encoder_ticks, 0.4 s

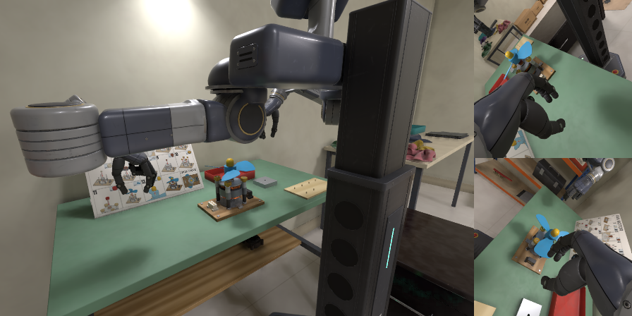R joints 60 92 -61 123 121 -77 -21, 299 -99 252, 1 1 -100, 3 100 1, 37, tips 15 21 125, 24 73 125, 6 72 125, -10 41 65, -22 39 59. L joints 88 89 -86 89 124 -104 -104, 320 385 153, 1 0 -100, 35 94 0, 40, tips 15 -19 124, 24 -74 125, 7 -74 125, -10 -40 66, -22 -39 59. Torso joints 528. Base. Camera -312 503 388, 78 -58 -26, -60 -80 -2
2732,3094,1349,3443,3426,1169,1812,37,15,21,125,24,73,125,6,72,125,-10,41,65,-22,39,59,3047,3058,1067,3059,3464,861,866,40,15,-19,124,24,-74,125,7,-74,125,-10,-40,66,-22,-39,59,528,0,0,2048

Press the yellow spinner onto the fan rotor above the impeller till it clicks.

2738,3091,1352,3439,3431,1156,1805,36,15,21,124,24,73,125,6,72,125,-10,41,65,-21,39,60,3046,3058,1067,3059,3464,861,867,40,15,-19,124,24,-75,125,7,-75,125,-10,-40,66,-22,-39,59,528,0,0,2048
